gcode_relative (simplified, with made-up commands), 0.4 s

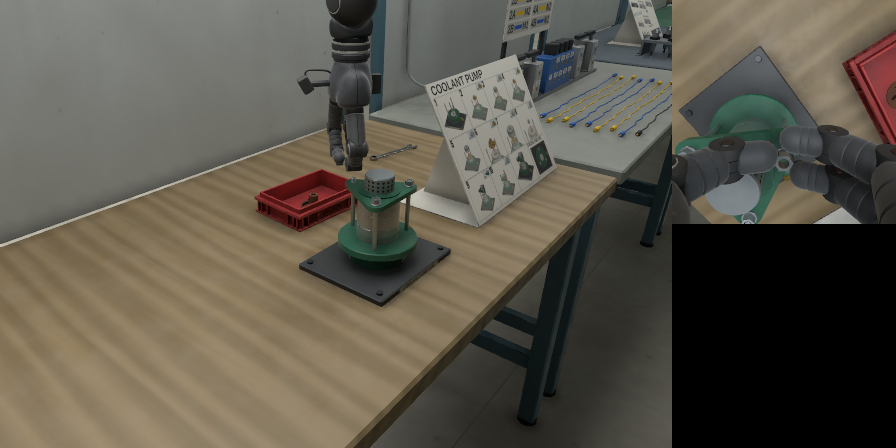R 215 -857 174, 1 0 -100, -37 -93 0, 5, tips 0 -16 159, 15 6 158, -15 16 161. Base. Camera 707 -111 520, -47 -75 -46, -85 53 0

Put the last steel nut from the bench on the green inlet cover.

G91 G1 X-0.9 Y0.0 Z-11.5 A0.0 B0.0 C0.0 S0.0
M100 (thumb) 0.0 -0.2 1.0
